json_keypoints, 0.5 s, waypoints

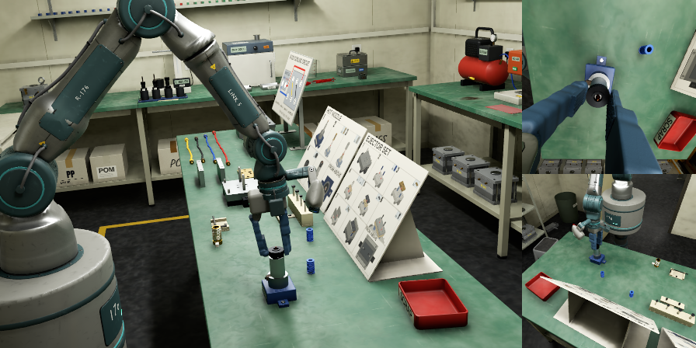R 540 120 122, 9 0 -100, 100 0 9, 35. Base. Camera 475 -1077 684, 2 95 -30, 100 -4 -7
{"arm": {"points": [528.9, 120.6, 241.5, 513.0, 120.1, 119.5, 567.4, 120.1, 124.6]}, "base": [0.0, 0.0, 0.000]}

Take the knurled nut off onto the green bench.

{"arm": {"points": [525.7, 125.3, 242.9, 522.3, 117.3, 121.5, 537.6, 154.1, 125.2]}, "base": [0.2, 0.0, 0.000]}
